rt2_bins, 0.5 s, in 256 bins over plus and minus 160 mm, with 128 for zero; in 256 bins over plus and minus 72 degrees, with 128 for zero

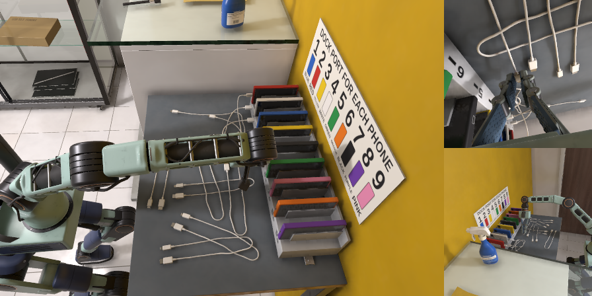R 636 48 44, -3 47 -88, -100 -1 3, 11. Base. Camera 503 -477 802, 9 61 -79, 99 -10 4

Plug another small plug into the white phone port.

0 129 169 145 129 152 80 255 128 128 128
